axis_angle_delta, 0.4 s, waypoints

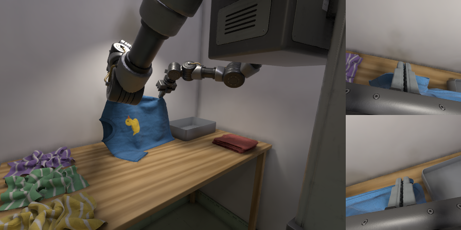R 762 -15 285, 71 3 -71, 5 -100 0, 3. L 744 261 362, 70 10 -71, 14 -99 0, 3. Base. Camera -194 462 391, 84 -50 -21, -51 -86 2

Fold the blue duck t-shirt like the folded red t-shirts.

right position: 0.0 0.0 0.5; gripper: 0.1
left position: 0.0 0.0 0.4; gripper: 0.0
